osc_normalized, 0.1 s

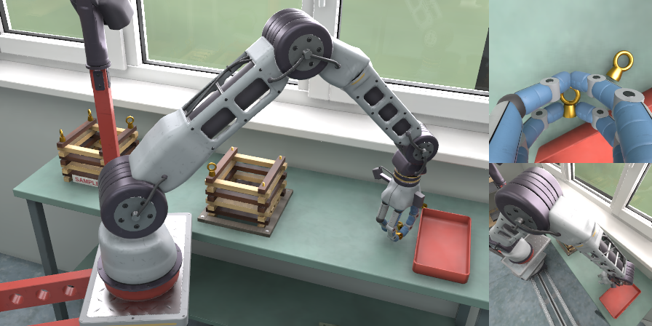R 902 147 755, -3 6 -100, 82 57 1, 0, tips 18 -5 146, 18 6 146, -18 12 145, -18 -14 146. Base. Camera 484 -894 1584, 5 86 -52, 100 -5 0

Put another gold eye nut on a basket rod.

[-0.075, 0.055, 0.033, 0.152, 0.108, 0.004, 1.00, 0.000, -0.019, 0.009, 0.000, 0.025, 0.012, 0.000, 0.027, 0.014, 0.000, -0.020, 0.007, 0.000, 0.000, 0.000]
